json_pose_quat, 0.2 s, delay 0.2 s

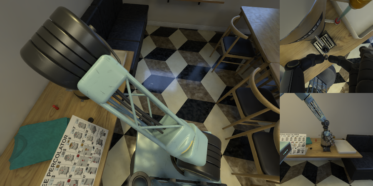R 525 545 173, 15 7 -99, 72 -69 6, 9, tips 0 -18 158, 30 108 170, 0 15 160, -30 111 168. Base. Camera 6 209 925, 50 4 -86, 8 -100 0
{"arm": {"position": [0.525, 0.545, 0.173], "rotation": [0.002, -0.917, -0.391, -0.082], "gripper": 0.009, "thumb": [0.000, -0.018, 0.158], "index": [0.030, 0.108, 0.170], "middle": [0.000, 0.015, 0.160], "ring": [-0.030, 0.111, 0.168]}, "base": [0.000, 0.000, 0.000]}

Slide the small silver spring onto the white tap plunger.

{"arm": {"position": [0.532, 0.556, 0.169], "gripper": 0.000, "thumb": [0.000, -0.017, 0.157], "index": [0.030, 0.110, 0.168], "middle": [0.000, 0.012, 0.159], "ring": [-0.030, 0.116, 0.164]}, "base": [0.000, 0.000, -0.001]}
